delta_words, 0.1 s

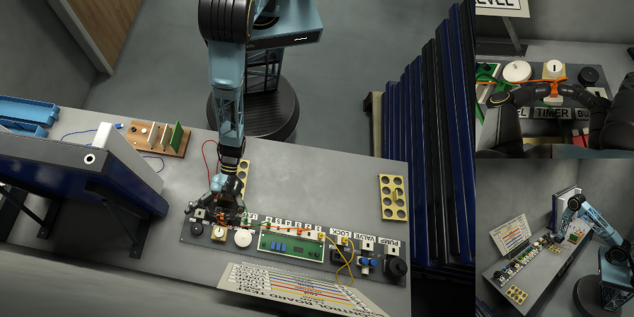R -90 1079 185, -17 52 -84, -98 0 20, 7, tips 0 -18 156, 30 125 157, 0 13 159, -30 123 159. Base. Camera 1140, -3 93 37, 100 3 0

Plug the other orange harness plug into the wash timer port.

R right 1 down 6 near 1 tipaway 0 close 7t500516490i500501499m500472481r500500500
